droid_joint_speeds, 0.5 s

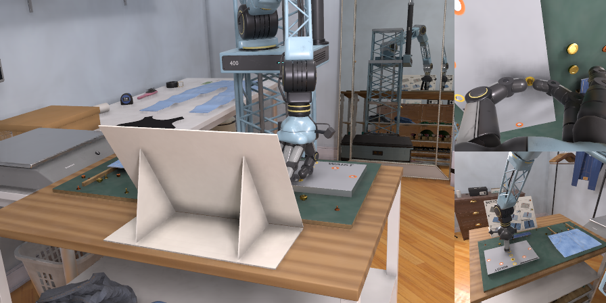R joints -38 56 -12 91 14 31 36, 705 363 34, 7 -1 -100, 96 -27 7, 9, tips 0 -18 157, 30 115 165, 0 14 160, -30 115 164. Torso joints 580. Base. Camera 1952 777 520, -86 -43 -29, -43 90 -7

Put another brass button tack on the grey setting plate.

[0.00, -0.02, 0.00, 0.01, 0.00, 0.02, 0.00, 0.92, 0.000, -0.002, 0.000, 0.000, 0.003, -0.002, 0.000, 0.000, 0.000, 0.000, 0.003, -0.002, 0.000, 0.000, 0.000, 0.000]
